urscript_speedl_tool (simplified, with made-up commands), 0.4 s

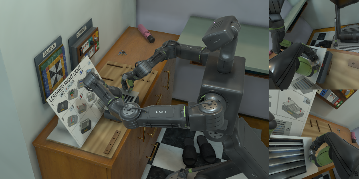R -21 1087 1431, -3 100 3, -59 -4 81, 19, tips 14 30 124, 24 63 125, 7 63 125, -10 42 56, -22 42 51. L -79 1084 1280, 4 100 3, -89 5 -45, 18, tips 17 -30 124, 24 -63 126, 6 -63 125, -10 -43 57, -22 -42 52. Base. Camera 1181, 1 61 80, 100 -2 0

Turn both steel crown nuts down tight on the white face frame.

right: speedl(in_tool([-0.001, 0.000, -0.006, 0.00, 0.06, -1.63]), a=5)
right: rq_move(182)
right: set_thumb([0.000, -0.005, 0.000])
right: set_index([0.000, 0.008, 0.000])
right: set_middle([0.000, 0.009, 0.000])
right: set_ring([0.001, -0.003, 0.006])
right: set_little([0.000, 0.000, 0.004])
left: speedl(in_tool([0.000, -0.001, -0.004, -0.01, -0.07, -1.65]), a=5)
left: rq_move(182)
left: set_thumb([-0.001, 0.009, 0.001])
left: set_index([0.000, -0.013, 0.000])
left: set_middle([0.000, -0.008, 0.000])
left: set_ring([0.000, 0.002, 0.006])
left: set_little([0.000, 0.002, 0.005])
set_base([0.000, 0.000, 0.000])
